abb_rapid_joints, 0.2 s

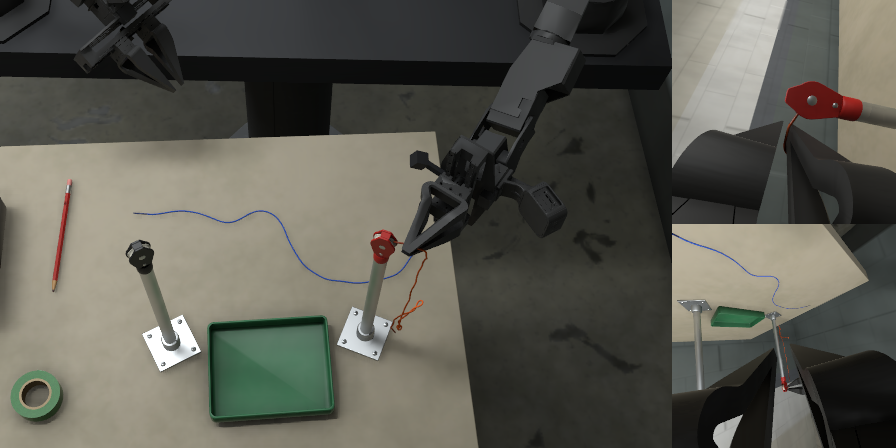R joints 51 -10 138 1 -10 -4, 327 -144 183, 56 68 -48, -79 61 -5, 14. L joints 27 22 91 159 26 -74, 619 146 304, 81 -59 3, 5 2 -100, 5. Camera 1031 22 1178, -45 4 -89, 1 100 4
T_ROB_R: MoveAbsJ [50.8,-9.9,138.1,1.1,-9.7,-4.4], vmax, fine, tool0;
T_ROB_R: g_MoveTo 13.7;
T_ROB_L: MoveAbsJ [27.3,22.2,90.8,159.2,26.0,-73.8], vmax, fine, tool0;
T_ROB_L: g_MoveTo 4.9;

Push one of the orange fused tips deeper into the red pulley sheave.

T_ROB_L: MoveAbsJ [26.8,22.2,91.1,158.3,26.5,-73.0], vmax, fine, tool0;
